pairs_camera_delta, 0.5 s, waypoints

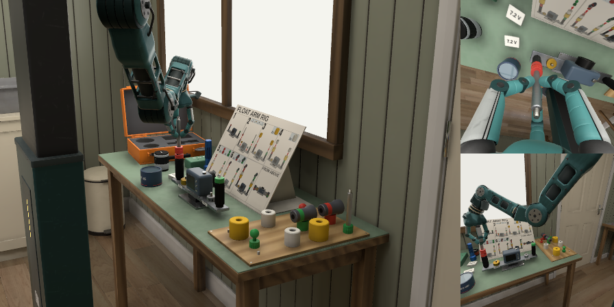R -176 -70 1903, 0 97 26, 28 25 -93, 8, tips 0 -14 151, 10 6 151, -10 6 151. Base. Camera 635, 0 -96 -27

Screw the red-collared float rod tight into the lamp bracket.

position x=+1 y=-2 z=+0 rotation rx=+0.2 ry=-15.4 rz=-4.2 grip=+4 thumb thumb_x=+0 thumb_y=-3 thumb_z=+0 index index_x=+2 index_y=+1 index_z=+1 middle middle_x=-1 middle_y=+1 middle_z=+0 | base forward=+0 left=+0 turn_left=+0.0
